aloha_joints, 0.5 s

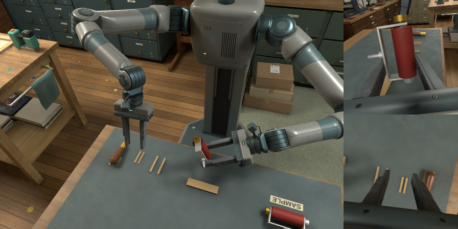R joints 111 34 -111 103 -92 69 63, 682 -167 166, 31 2 -95, 9 -100 1, 50. L joints 51 52 -63 112 -80 27 -34, 621 80 118, 35 -88 -31, -93 -37 0, 63. Torso joints 699. Camera 1150 227 915, -62 -31 -72, -37 93 -7
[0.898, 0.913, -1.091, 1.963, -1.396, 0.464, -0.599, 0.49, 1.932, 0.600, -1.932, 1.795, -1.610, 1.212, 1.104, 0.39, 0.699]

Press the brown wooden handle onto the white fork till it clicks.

[1.112, 0.867, -1.226, 2.013, -1.582, 0.723, -0.311, 0.18, 1.851, 0.809, -2.030, 1.858, -1.864, 1.058, 1.136, 0.39, 0.699]
